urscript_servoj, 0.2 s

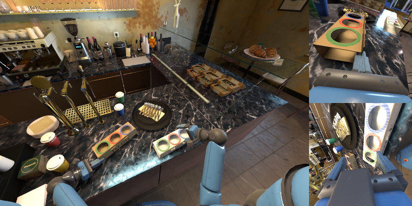R joints 20 -3 132 38 -100 47, 470 -211 1099, 54 45 -71, -55 -45 -71, 94. L joints 53 -6 94 68 -100 86, 407 312 955, 61 -70 -37, -75 -67 3, 1. Torso joints 785. Base. Head -5 43. Camera 112 -7 1716, 72 -6 -69, -8 -100 0
servoj([0.3448, -0.0562, 2.3106, 0.6688, -1.7429, 0.8290]) # right
rq_move(0) # right
servoj([0.9251, -0.0994, 1.6352, 1.1828, -1.7532, 1.4959]) # left
rq_move(252) # left
set_torso([0.785])
set_base([0.000, 0.000, 0.0000])
set_head([-0.0801, 0.7589])

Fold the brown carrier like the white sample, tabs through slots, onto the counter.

servoj([0.3465, -0.0565, 2.3097, 0.6712, -1.7428, 0.8272]) # right
servoj([0.9258, -0.1000, 1.6127, 1.1804, -1.7397, 1.4772]) # left
rq_move(255) # left
